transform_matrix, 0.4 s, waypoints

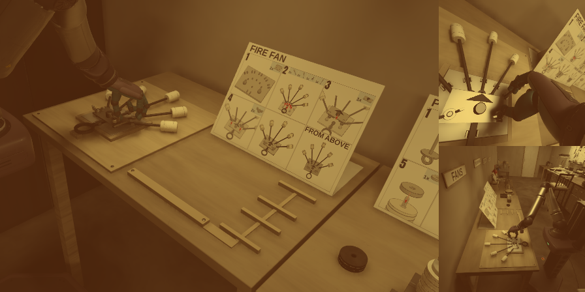R 451 -46 54, 0 0 -100, 92 -38 0, 37, tips 20 21 124, 24 73 125, 6 73 125, -10 40 66, -21 39 59. Base. Camera -189 -896 612, 67 52 -53, 65 -76 7
matrix: 0.381 0.924 -0.002 0.451 0.924 -0.381 0.003 -0.046 0.002 -0.003 -1.000 0.054; gripper: 0.037; thumb: 0.020 0.021 0.124; index: 0.024 0.073 0.125; middle: 0.006 0.073 0.125; ring: -0.010 0.040 0.066; little: -0.021 0.039 0.059
base: 0.000 0.000 0.000

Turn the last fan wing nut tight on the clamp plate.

matrix: 0.336 0.942 -0.002 0.419 0.942 -0.336 0.002 -0.030 0.002 -0.003 -1.000 0.054; gripper: 0.036; thumb: 0.012 0.021 0.124; index: 0.023 0.074 0.125; ring: -0.010 0.041 0.066
